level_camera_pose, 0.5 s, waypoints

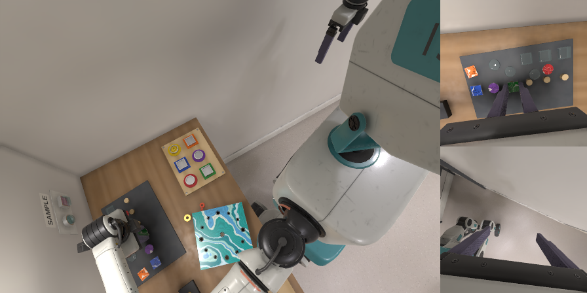R 360 612 634, 0 100 0, 70 0 71, 128. L -323 803 17, 0 100 0, -55 0 84, 29. Base. Camera 835, -6 92 39, 100 6 0
R590653408500600500570500571128 L419701254500600500445500584029 B500500500

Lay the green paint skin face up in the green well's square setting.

L429689265500600501446499584024
